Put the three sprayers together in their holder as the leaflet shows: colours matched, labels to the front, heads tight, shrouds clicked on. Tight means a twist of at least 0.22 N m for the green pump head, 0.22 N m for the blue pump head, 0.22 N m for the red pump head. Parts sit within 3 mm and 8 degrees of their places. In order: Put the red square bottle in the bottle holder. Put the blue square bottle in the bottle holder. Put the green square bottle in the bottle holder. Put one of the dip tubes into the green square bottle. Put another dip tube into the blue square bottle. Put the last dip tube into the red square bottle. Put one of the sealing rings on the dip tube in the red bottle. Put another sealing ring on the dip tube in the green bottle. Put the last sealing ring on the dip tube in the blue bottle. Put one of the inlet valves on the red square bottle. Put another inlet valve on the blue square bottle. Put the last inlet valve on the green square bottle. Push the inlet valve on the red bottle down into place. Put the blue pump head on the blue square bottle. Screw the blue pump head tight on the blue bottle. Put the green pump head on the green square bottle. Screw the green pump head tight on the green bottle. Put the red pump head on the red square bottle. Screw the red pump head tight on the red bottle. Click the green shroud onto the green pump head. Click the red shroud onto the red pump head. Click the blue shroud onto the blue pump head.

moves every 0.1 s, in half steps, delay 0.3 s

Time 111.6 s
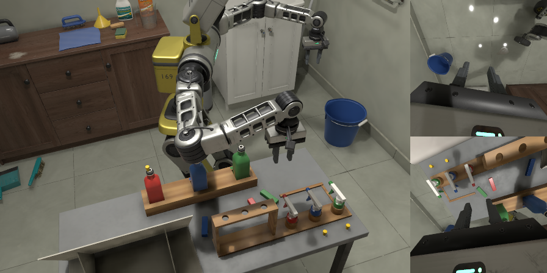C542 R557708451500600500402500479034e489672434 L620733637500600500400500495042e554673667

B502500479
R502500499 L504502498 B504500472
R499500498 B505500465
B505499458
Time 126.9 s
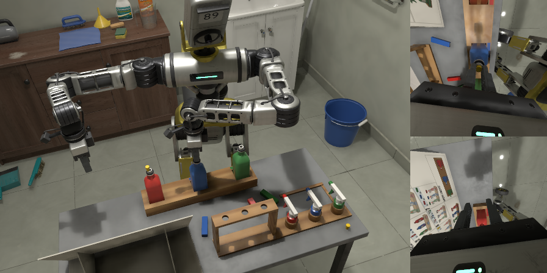C542 R394708452500600500461500592034e365672516 L481728476500600500495500600035e552670466

L500476500
L511462496500496500500
L538462486500484500500
L571476475500472500500
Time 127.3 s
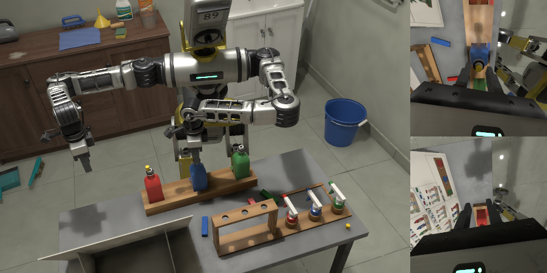C542 R394708452500600500461500592034e365672516 L481725476500600500495500600034e552669466

L595500466500464500500
L610518460500458500504
L615526460500456500500
L615526460500454500500e605512550
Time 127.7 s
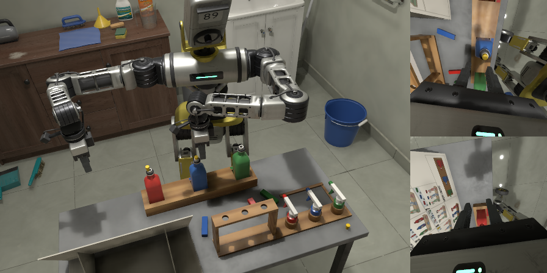C542 R394708452500600500461501592034e365672516 L491720472500600500480500598034e567667468

L615526460501454497500e593510554
L615526460501456497500e585508558
L615526460500456500500
L614524458500456500500
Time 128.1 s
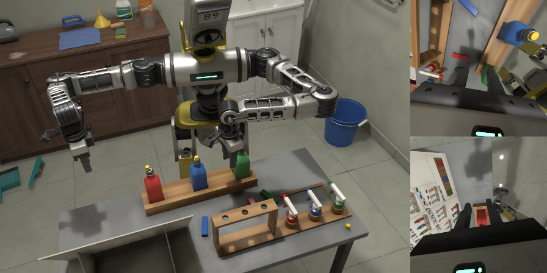C542 R394708452500600500461501592034e365671516 L516725463499600500449500586038e589670478

L615526460499456498500
L615526460499456498500
L615526460500454500500
L614524458500454500500e531500544
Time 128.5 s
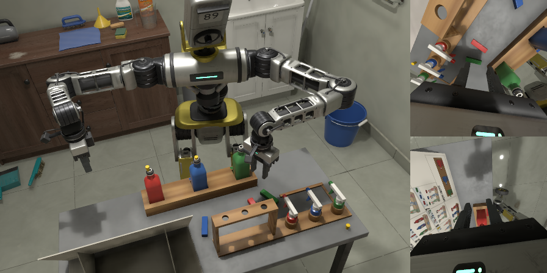C542 R394708452500600500461501592034e365672516 L540731454499600500424499565038e605673491

L614524458499456498500
L612524459499456498500
L613526461500456500500
L615526460500456500504
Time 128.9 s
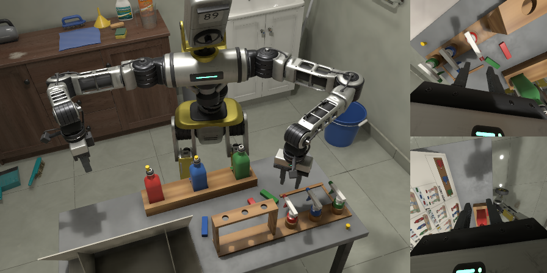C542 R394708452500600500461501592034e365672516 L565736445499600500407499536038e612674501

L615526460499456498500
L607534462499458498500
L593554465499462498497
L571570472499472498500e481522469
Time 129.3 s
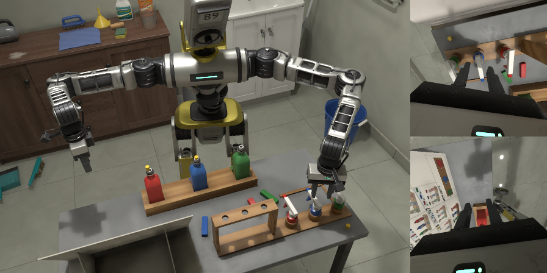C542 R394708452500600500461501592034e365672516 L590742436499600500400499504042e613677504

L540576482499484498500
L516568491499494498500
L501550497
L497528499
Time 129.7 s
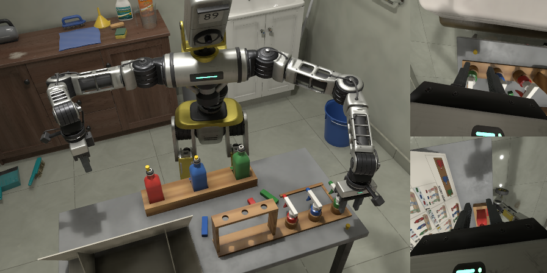C542 R394708452500600499461501592034e365671516 L608754430500600500402500479039e610681499

L497514499498500501500
L499506498500500500504
L499502498500500500500
hold
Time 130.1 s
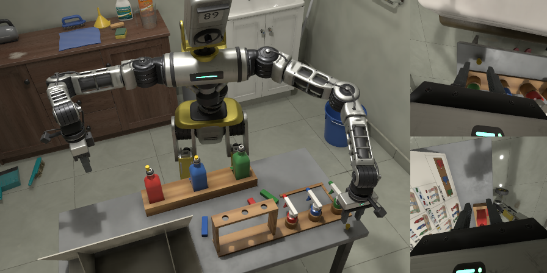C542 R394708452500600500461500592034e365671516 L609764429500600500403500478039e608685498

L498500501500500500497
L500500500
hold
hold
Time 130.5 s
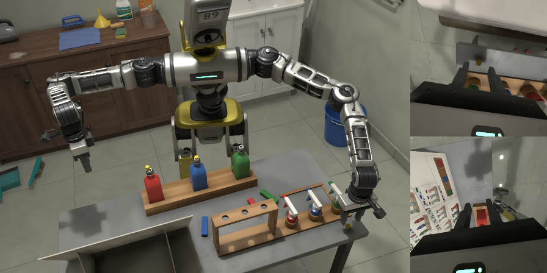C542 R394708452500600500461500592034e365671516 L609764429500600500403500478040e608685497

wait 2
L500510500
L500522500
L498530501
L500532500
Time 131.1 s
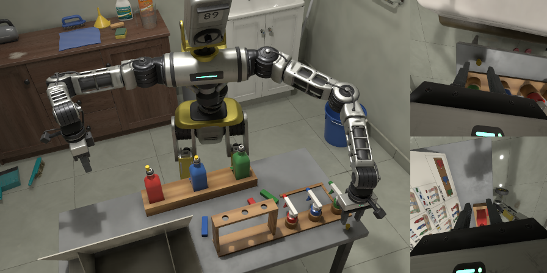C542 R394708452500600500461501592034e365671516 L609765429500600500403500478040e608685497

L500526500
L499518498
hold
L500502500
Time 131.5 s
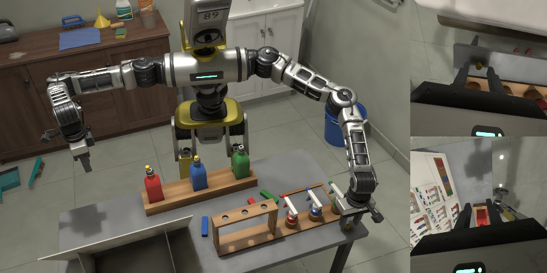C542 R394708452500600500461500592034e365671516 L609771429500600500403500478040e606688496

hold
L501500502500500500470
hold
hold
hold
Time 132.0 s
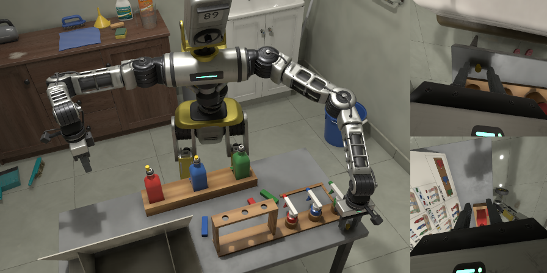C542 R394708452500600500461500592034e365671516 L609772429500600500403500478040e605689496

hold
L500500500500500500497
hold
L500500500500500500497
L500500500500500500497
L500500500500500500497
L500500500500500500497
L500490500500500500497
L500472500500500500497
L496444502500502500500
L489416506500506500500e524456523
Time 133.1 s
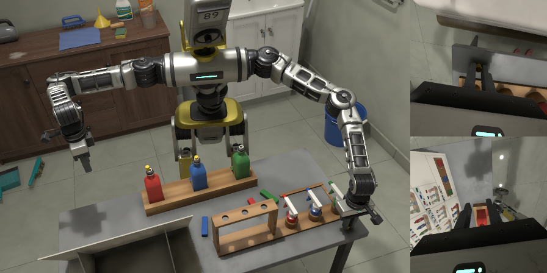C542 R394708452500600500461500592034e365671516 L609771429500600500403500478013e606689496

L471404518500514500500e529452532
L446410534501526502500e530458543
L422428550501538502500
L407448560503546501500
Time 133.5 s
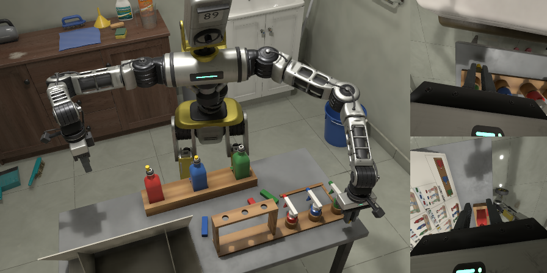C542 R394708452500600500461500592034e365672516 L607758430501600499402500481013e611681501

L400458564503550501500
L399462565501550502500
L399464565501550502500
L397464566503552501500
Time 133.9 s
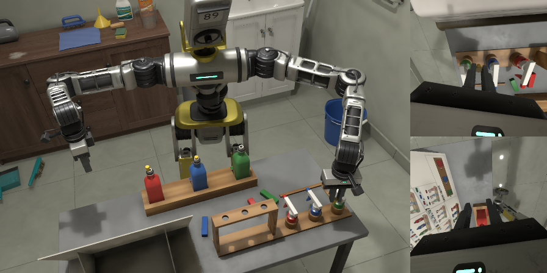C542 R394708452500600500461500592034e365672516 L590743441500600500400500510013e616676508

L397464566503552501500e495486487
L397464566501552502500e492482477
L397464566501552502500
L397464566500550500500
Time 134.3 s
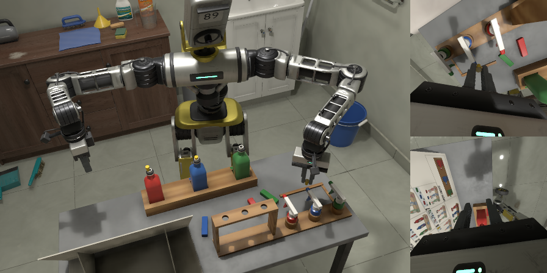C542 R394708452500600500461500592034e365671516 L566734457500600500413500549013e616674509

L397462566503550501500
L398462563503552501500
L400464564503550501500
L404466562501548502500
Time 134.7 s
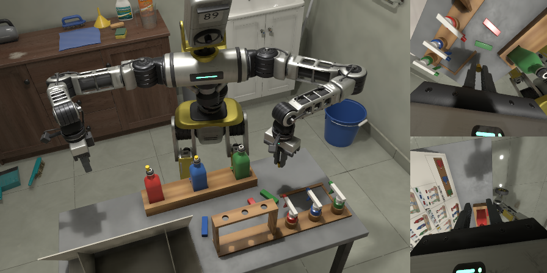C542 R394708452500600500461500592034e365672516 L545726471500600499437501578013e611671500

L415476553501542502500e430476431
L432490542501534502500e433478445
L455504530501522502500e453492464
L478516514501510502500e474510482
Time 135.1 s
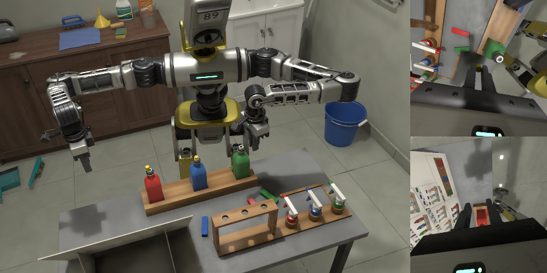C542 R394708452500600500461500592034e365672516 L527720483500600500465500594013e597666484

L493520504
L498514501
L500506500500500500497
hold
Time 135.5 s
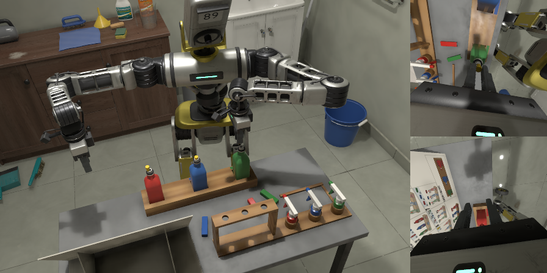C542 R394708452500600500461501592034e365672516 L519721488500600500478500597013e591667479

hold
hold
hold
hold
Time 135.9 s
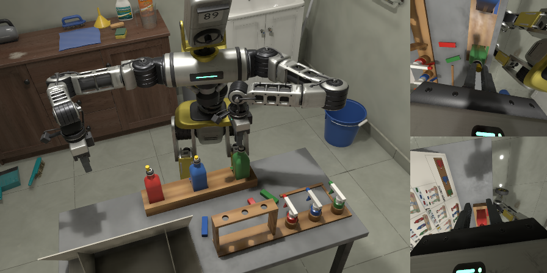C542 R394708452500600500461500592034e365672516 L519722488500600500478500597013e591667479

L502502499
L507504501
L510504501
L510504501
L510506501
L507508501
L503510501
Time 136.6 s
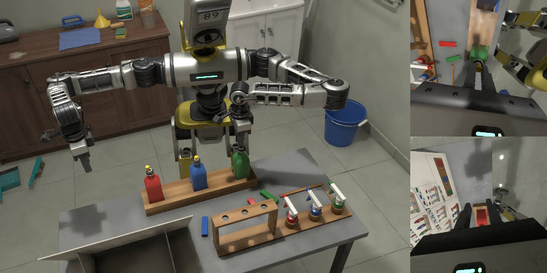C542 R394708452500600500461500592034e365672516 L520723488500600500478500597013e593668480

L500512500
L500512500
L500512500
L500512500
